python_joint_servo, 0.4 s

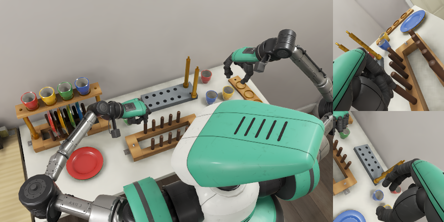R joints 70 71 -17 127 96 -98 23, 377 -240 1165, 1 0 -100, 88 48 1, 36, tips 15 22 124, 24 72 125, 7 72 125, -10 40 66, -22 39 59. L joints 82 56 -81 104 124 -49 -60, 471 65 946, 7 -32 -95, -1 95 -32, 0, tips 21 -44 81, 17 -47 124, 6 -44 75, -10 -40 66, -23 -39 60. Torso joints 238. Base. Camera -208 277 1946, 55 -25 -80, -39 -92 2
right.servo_j([1.217, 1.245, -0.297, 2.223, 1.683, -1.709, 0.402])
right.gripper.move(0.036)
right.move_thumb(0.015, 0.022, 0.124)
right.move_index(0.024, 0.072, 0.125)
right.move_middle(0.007, 0.072, 0.125)
right.move_ring(-0.010, 0.040, 0.066)
right.move_little(-0.022, 0.039, 0.059)
left.servo_j([1.435, 0.979, -1.411, 1.813, 2.168, -0.852, -1.055])
left.gripper.move(0.000)
left.move_thumb(0.021, -0.044, 0.081)
left.move_index(0.017, -0.047, 0.124)
left.move_middle(0.006, -0.044, 0.075)
left.move_ring(-0.010, -0.040, 0.066)
left.move_little(-0.023, -0.039, 0.060)
torso.move(0.238)
base.move(0.000, 0.000, 0.000)

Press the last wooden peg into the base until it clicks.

right.servo_j([1.222, 1.241, -0.299, 2.221, 1.682, -1.712, 0.402])
right.move_middle(0.007, 0.073, 0.125)
left.servo_j([1.441, 0.967, -1.409, 1.813, 2.153, -0.858, -1.029])
left.move_index(0.017, -0.047, 0.125)
left.move_middle(0.006, -0.043, 0.075)
left.move_little(-0.023, -0.038, 0.060)
torso.move(0.237)
